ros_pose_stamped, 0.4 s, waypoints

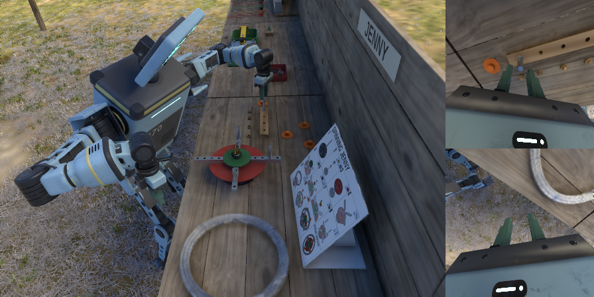R 402 -327 1047, 0 -1 -100, 97 -25 0, 34. L 307 534 958, 0 0 -100, 1 -100 0, 30. Base. Camera 1047 -766 1811, -49 61 -62, 82 57 -8
right_pose: {position: {x: 0.4015, y: -0.3272, z: 1.0466}, orientation: {x: 0.792, y: 0.611, z: -0.001, w: 0.003}}
right_gripper: {position: 0.0337}
left_pose: {position: {x: 0.3066, y: 0.5341, z: 0.9580}, orientation: {x: 1.000, y: 0.007, z: 0.002, w: 0.002}}
left_gripper: {position: 0.0298}
base: {forward: 0.0000, left: 0.0000, turn_left: 0.000}

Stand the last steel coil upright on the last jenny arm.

right_pose: {position: {x: 0.4014, y: -0.3274, z: 1.0463}, orientation: {x: 0.792, y: 0.611, z: -0.001, w: 0.003}}
left_pose: {position: {x: 0.3068, y: 0.5325, z: 0.9233}, orientation: {x: 1.000, y: 0.007, z: 0.002, w: 0.002}}
